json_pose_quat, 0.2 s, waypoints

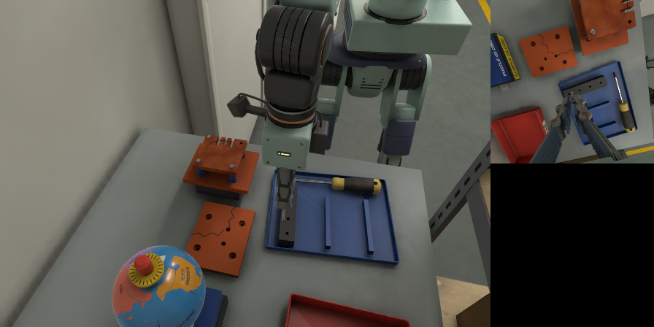R 570 -234 132, 1 2 -100, -99 10 -1, 8. Base. Camera 902 -241 589, -65 -12 -75, -15 99 -3
{"arm": {"position": [0.570, -0.234, 0.132], "rotation": [0.013, -0.670, 0.743, 0.004], "gripper": 0.008}, "base": [0.000, 0.000, 0.000]}

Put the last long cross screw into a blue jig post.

{"arm": {"position": [0.534, -0.256, 0.159], "rotation": [0.010, -0.670, 0.742, 0.005], "gripper": 0.000}}
